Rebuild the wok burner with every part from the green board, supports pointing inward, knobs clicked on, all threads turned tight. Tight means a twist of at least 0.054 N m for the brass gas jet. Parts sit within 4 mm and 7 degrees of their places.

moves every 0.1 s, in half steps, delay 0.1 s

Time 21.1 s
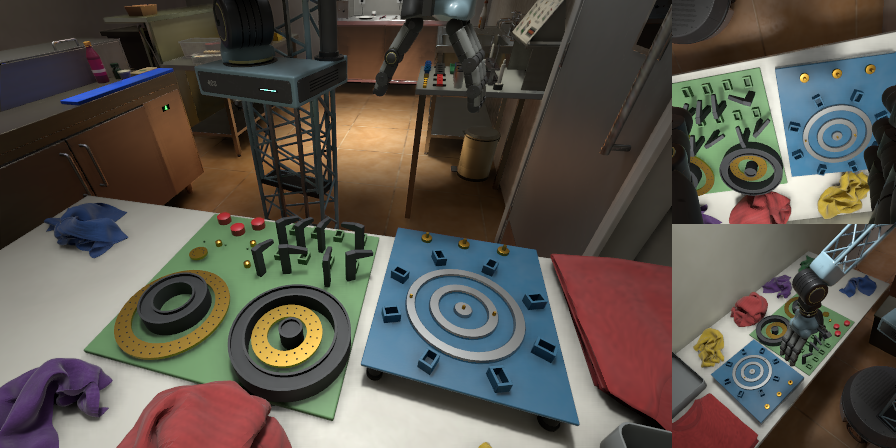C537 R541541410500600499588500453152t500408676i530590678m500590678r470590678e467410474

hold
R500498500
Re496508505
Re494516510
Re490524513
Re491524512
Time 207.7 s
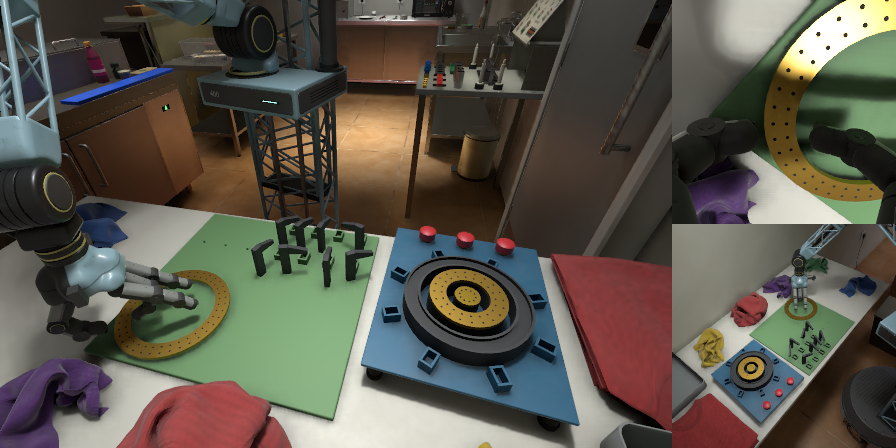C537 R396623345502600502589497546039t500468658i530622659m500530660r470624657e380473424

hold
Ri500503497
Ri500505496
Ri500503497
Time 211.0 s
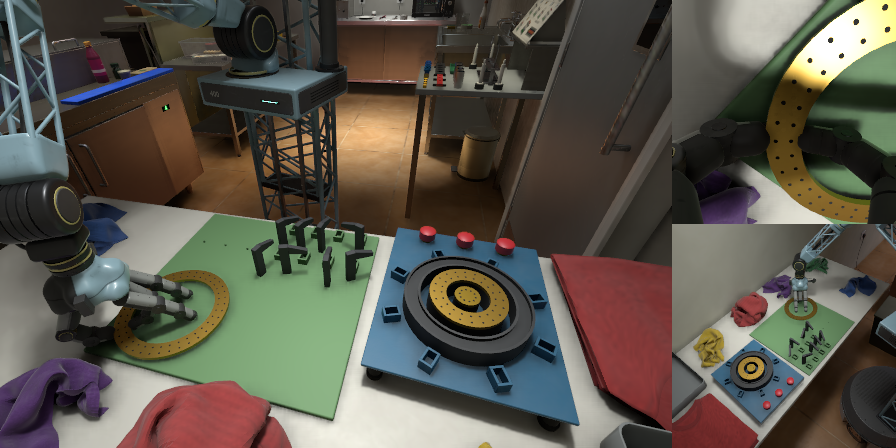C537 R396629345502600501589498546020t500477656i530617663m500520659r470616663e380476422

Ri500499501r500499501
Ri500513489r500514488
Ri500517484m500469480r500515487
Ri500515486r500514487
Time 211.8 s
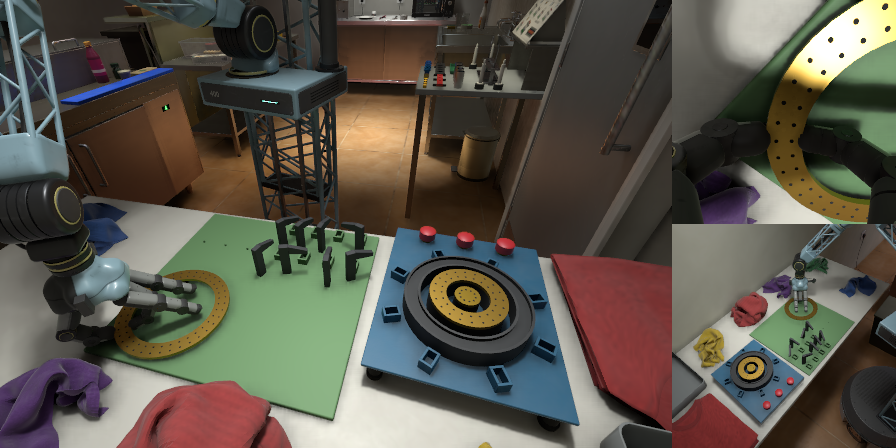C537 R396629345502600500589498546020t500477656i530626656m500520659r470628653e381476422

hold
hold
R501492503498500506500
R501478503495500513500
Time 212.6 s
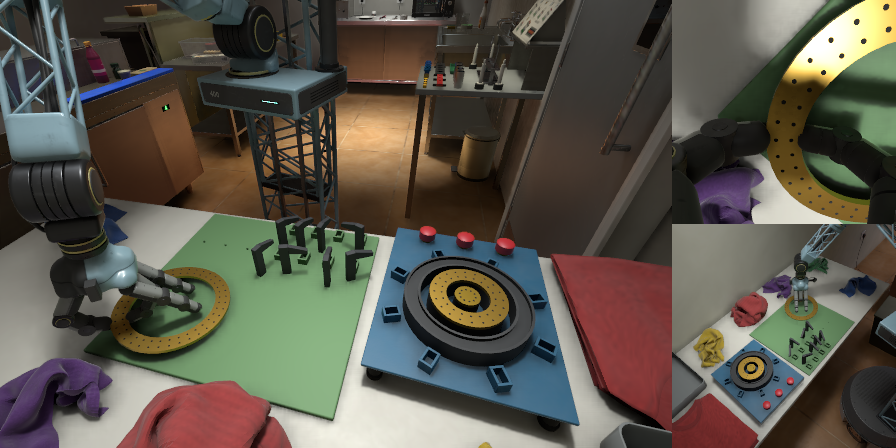C537 R397621345486599491587517546020t500477657i530623659m500520659r470627654e397462423

R516442509486500529500e610438510
R518448509486500529500e617448508
R520452510487500527500
R523454512487500527500
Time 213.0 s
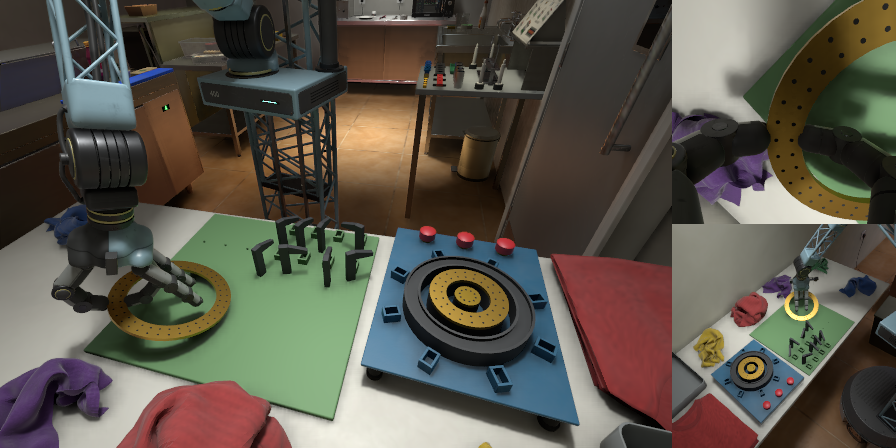C537 R400610347467593482582537543020t500477657i530623659m500520659r470627654e419451425

R523456513487500527500
R525456512487500527500
R527456513487500527500
R530456516487500527500
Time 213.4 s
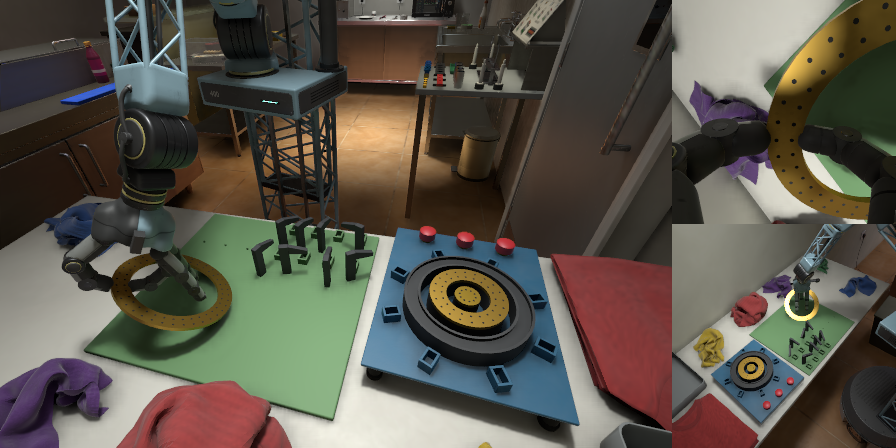C537 R404602349451583474574555538020t500477657i530623659m500521659r470627654e442446428

R534458518485500531500
R539458520485500533500
R543458522484500535500
R546458525482500534500
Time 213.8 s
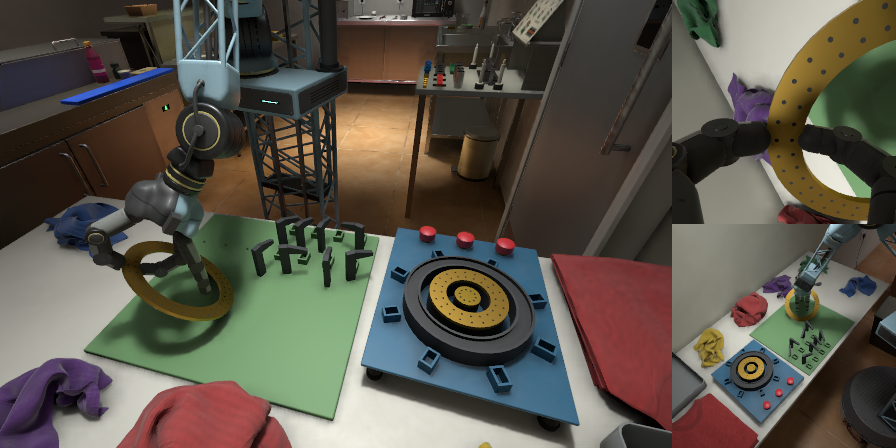C537 R411593353435568466560573532020t500478657i530623659m500521660r470627654e462445433

R548460526481500536500
R550464526481500536500
R552468527481500536500
R553472530481502536500
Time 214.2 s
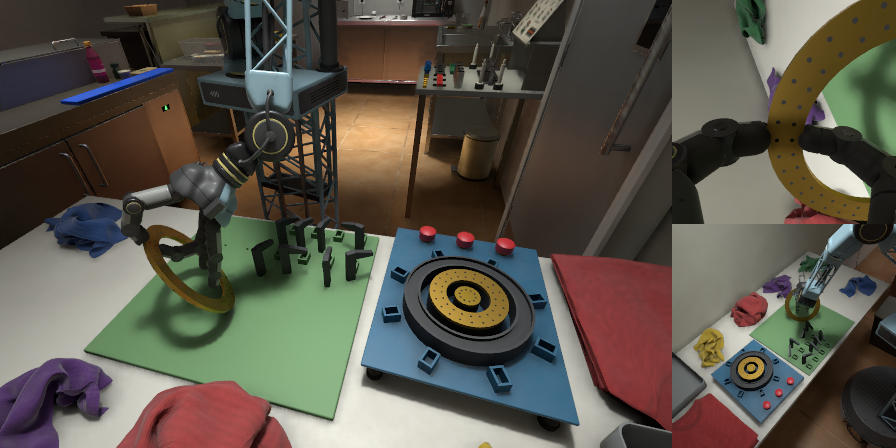C537 R421586357422546458541589521020t500478657i530623659m500521660r470627654e480449436

R555478531483502536500
R557482529484500535500
R553480528483500532500
R548476526484500528500
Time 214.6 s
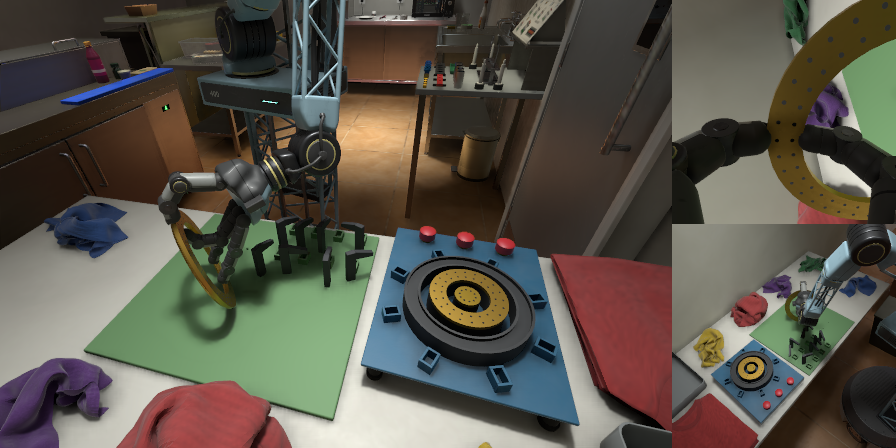C537 R432581363414522454519598510020t500478656i530623659m500521660r470627654e496459439

R543456522488500525500
R542430515491500518500
R552416510494500510500
R566414503499498504500
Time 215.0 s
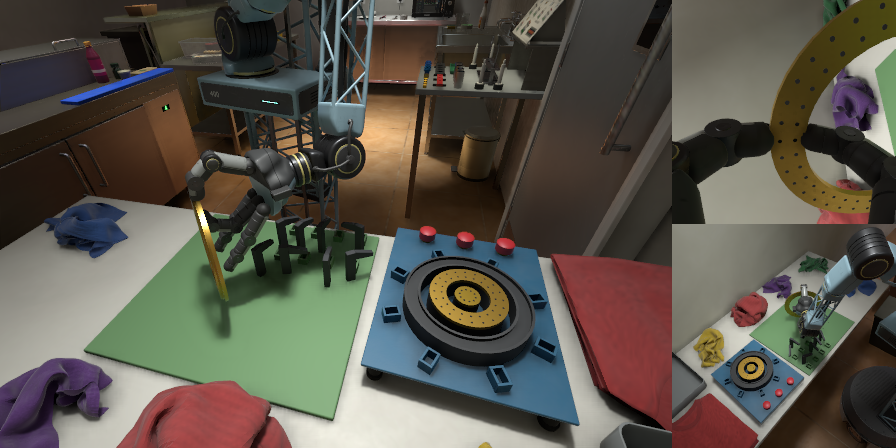C537 R441569366412507453506600503019t500480655i530623659m500523661r470627654e504458445

R582426499500496500500
R594436497500496500500
R600450497500494500500
R605460497499494502500
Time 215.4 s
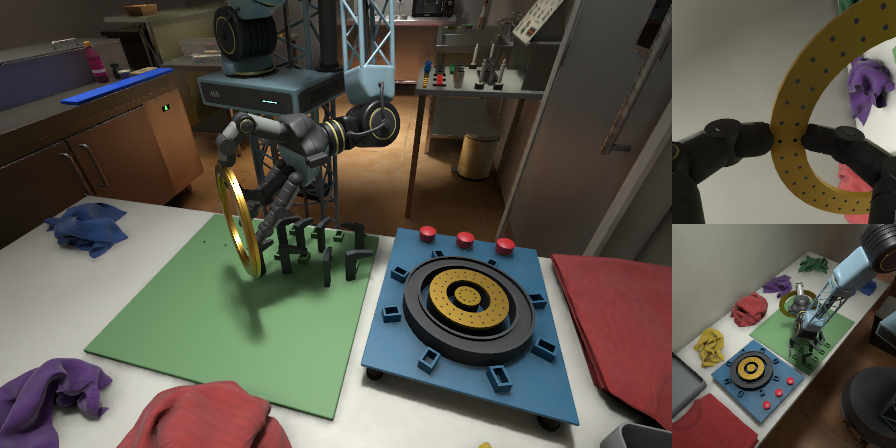C537 R460557366414507450506600504019t500480655i530623659m500523661r470627654e505450454

R607468498499494502500
R608472498500494500500
R609476496500494500500
R608480498498494499500
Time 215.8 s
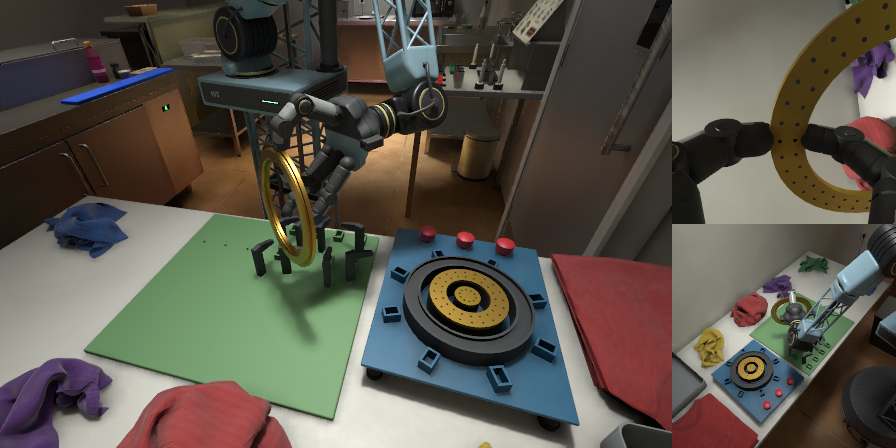C537 R482551365416507446506600504019t500480655i530623659m500523661r470627654e510451460

R609484496497492501500
R611486497500492500500
R610488499500492500500
R608490498500494500500
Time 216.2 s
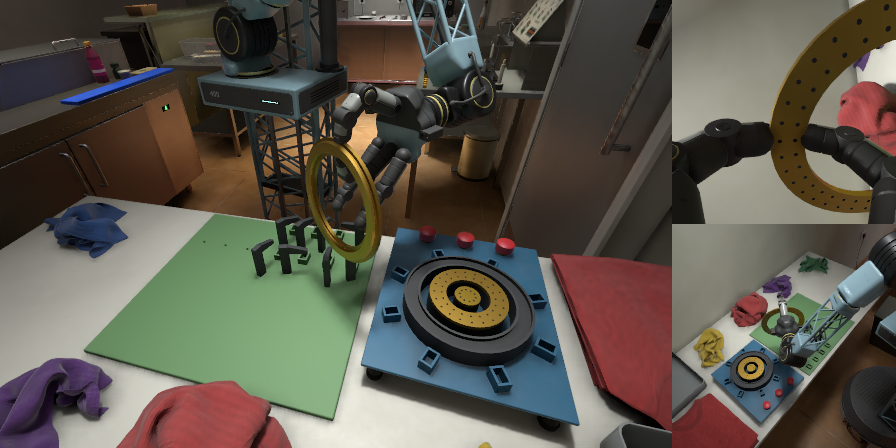C537 R505549364418507442506600504019t500480655i530623659m500523661r470627654e516455463

R609494496500492500500
R611496497500492500500
R611498497500492500500
R610500499500494500500
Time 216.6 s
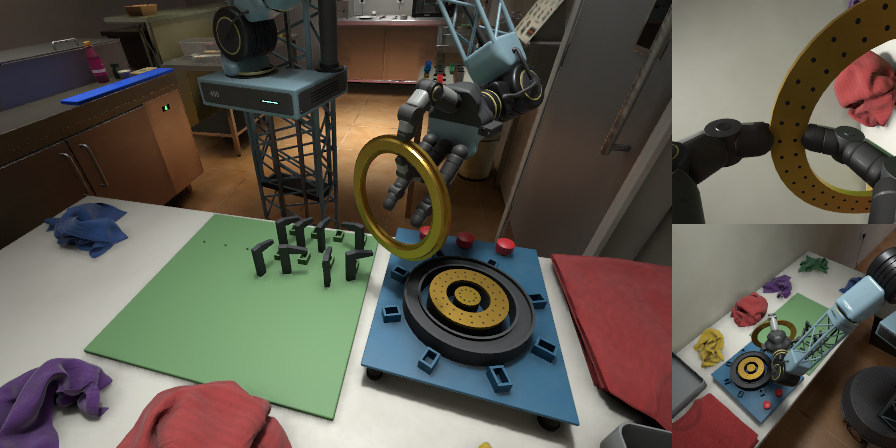C537 R528549363421507439506600504019t500480655i530623659m500523661r470627654e524463464

R609502496500492500500
R609504496499492502500
R608508498499492502500
R608514498500492500500
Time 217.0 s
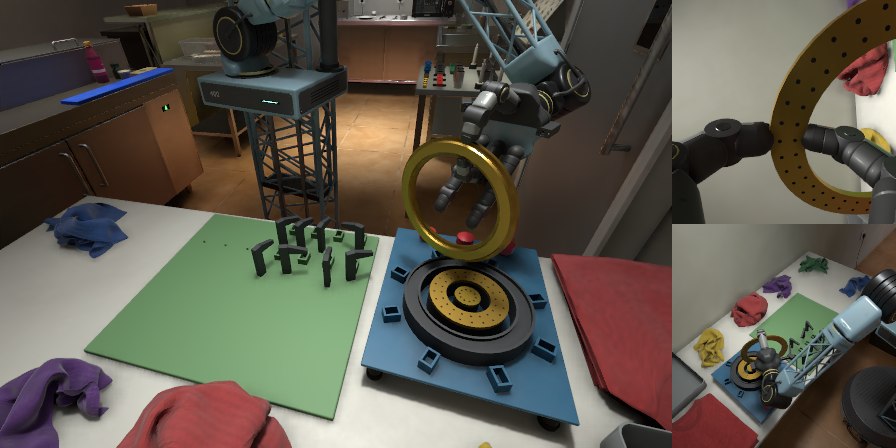C537 R551550362423507436505600505019t500480655i530623659m500523661r470627654e532476465

R598516498498492499500
R583518497498492499500
R559522498
R538522498
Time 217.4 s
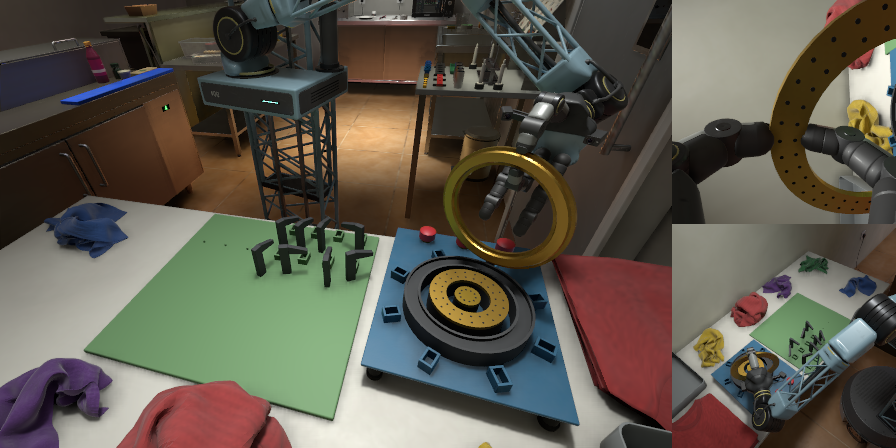C537 R569555362426507433505600505019t500480655i530623658m500523661r470627654e539490465

R516518498
R503508499
R497500501
R497496501500498500500
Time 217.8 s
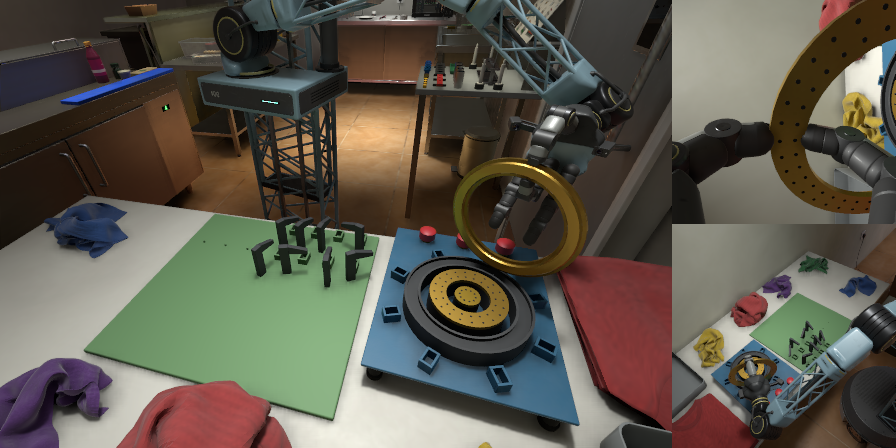C537 R571558361426507433505600504019t500480655i530623658m500523661r470627654e541494465

hold
hold
hold
hold
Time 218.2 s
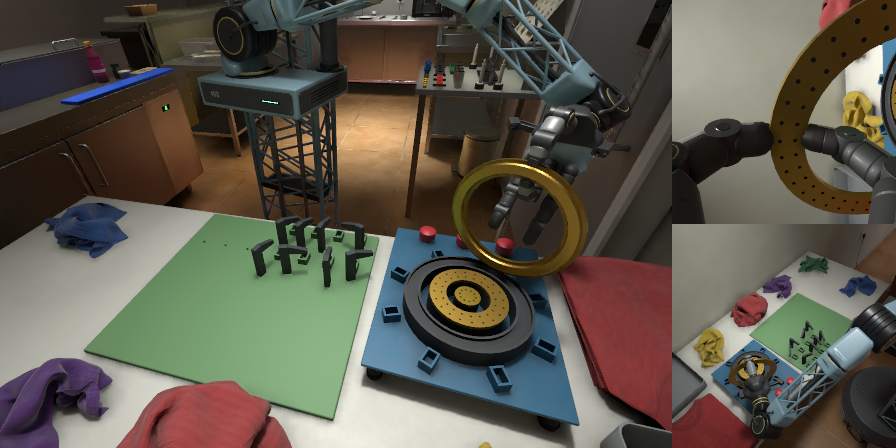C537 R571559361427507432505600504019t500480655i530623658m500523661r470627654e540494465

hold
R497494503
hold
hold
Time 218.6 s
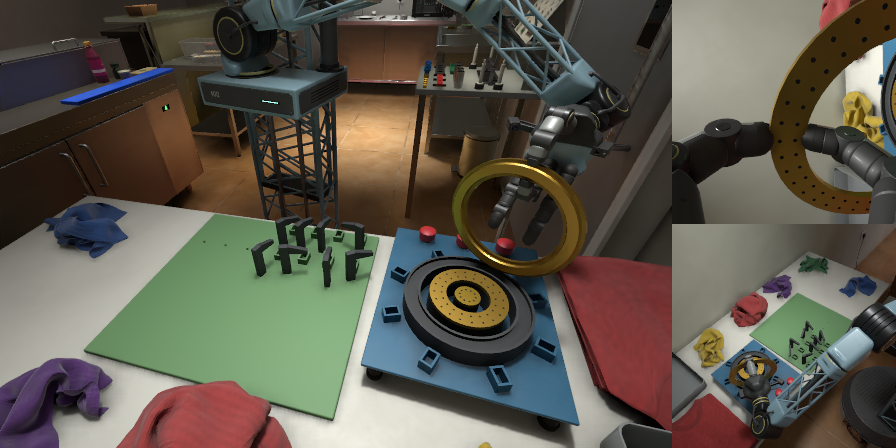C537 R571559361427507432505600504019t500480655i530623658m500523661r470627654e540494465

hold
R502494501
R505496504
R509498506
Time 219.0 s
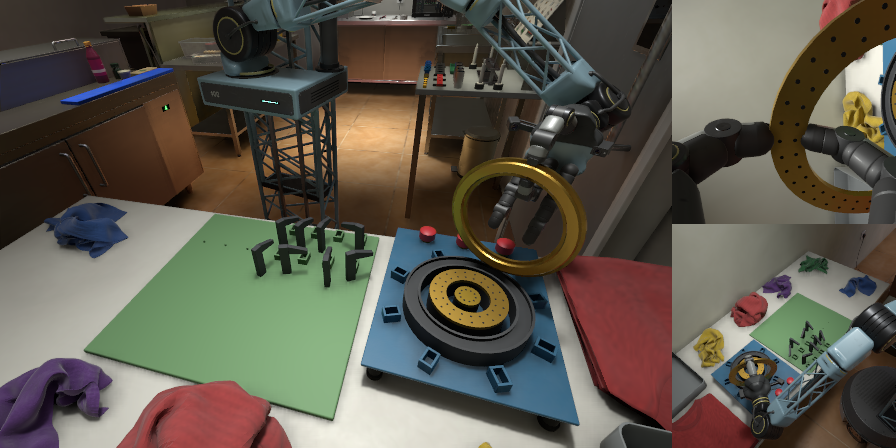C537 R571558362427507432505600504019t500480655i530623658m500523661r470627654e541494465

R508498507
R508498507
R505500504
R503504503
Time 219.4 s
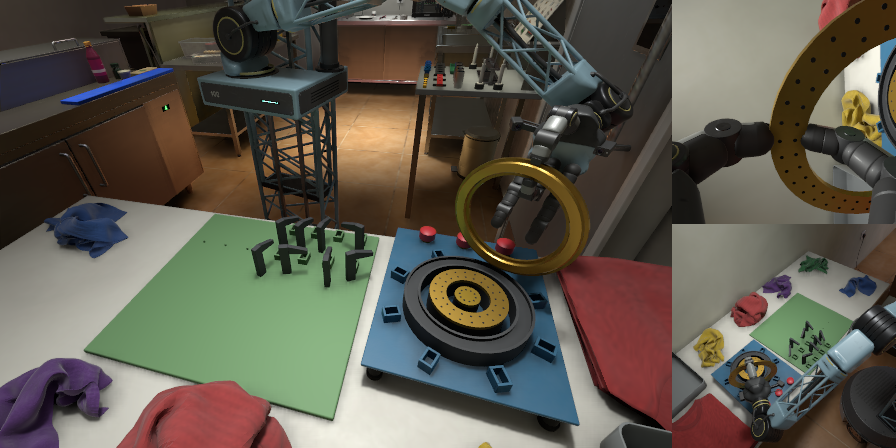C537 R573559363427507432505600504019t500480655i530623658m500523661r470627654e541496466

R499506502
R497506501e497504492
R497506501
R497494501
